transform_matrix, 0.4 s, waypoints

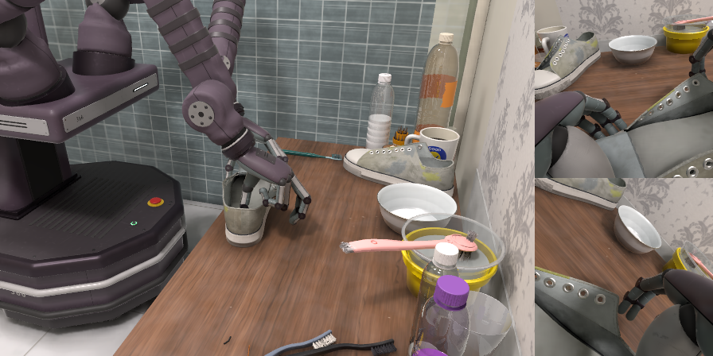R 660 -233 45, 1 -5 -100, 97 23 0, 71, tips 10 2 139, 23 87 141, 7 87 140, -9 32 70, -22 32 63. L 568 -68 34, 12 -49 -87, -97 -23 0, 96, tips 15 13 140, 21 -99 141, 4 -97 141, -13 -92 136, -28 -96 121. Camera 879 -966 521, -26 85 -46, 96 29 0
right matrix: -0.232 0.973 0.015 0.660 0.971 0.232 -0.051 -0.233 -0.053 0.002 -0.999 0.045; gripper: 0.071; thumb: 0.010 0.002 0.139; index: 0.023 0.087 0.141; middle: 0.007 0.087 0.140; ring: -0.009 0.032 0.070; little: -0.022 0.032 0.063
left matrix: 0.197 -0.973 0.116 0.568 -0.843 -0.229 -0.488 -0.068 0.501 -0.002 -0.865 0.034; gripper: 0.096; thumb: 0.015 0.013 0.140; index: 0.021 -0.099 0.141; middle: 0.004 -0.097 0.141; ring: -0.013 -0.092 0.136; little: -0.028 -0.096 0.121

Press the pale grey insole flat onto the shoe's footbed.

right matrix: -0.229 0.973 0.021 0.652 0.972 0.230 -0.043 -0.232 -0.047 0.010 -0.999 0.030; gripper: 0.082; thumb: 0.020 -0.010 0.139; index: 0.024 0.087 0.140; middle: 0.006 0.087 0.140; ring: -0.009 0.032 0.069
left matrix: 0.198 -0.974 0.112 0.568 -0.843 -0.228 -0.488 -0.068 0.500 0.003 -0.866 0.033; gripper: 0.082; thumb: 0.015 0.000 0.142; index: 0.021 -0.091 0.141; middle: 0.005 -0.093 0.141; ring: -0.013 -0.091 0.136
